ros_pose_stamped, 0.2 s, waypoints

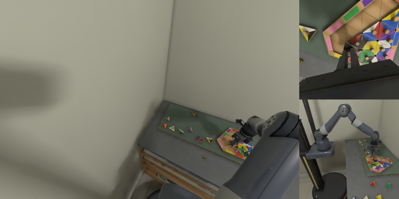R 580 -190 74, -1 0 -100, 66 -75 -1, 10. Base. Camera 17 190 768, 68 33 -66, 44 -90 0
pose: {position: {x: 0.5799, y: -0.1905, z: 0.0744}, orientation: {x: -0.936, y: -0.352, z: 0.003, w: 0.004}}
gripper: {position: 0.0103}
base: {forward: 0.0000, left: 0.0000, turn_left: 0.000}

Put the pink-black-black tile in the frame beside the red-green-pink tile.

pose: {position: {x: 0.5719, y: -0.1994, z: 0.0657}, orientation: {x: -0.894, y: -0.447, z: 0.004, w: 0.004}}
gripper: {position: 0.0003}
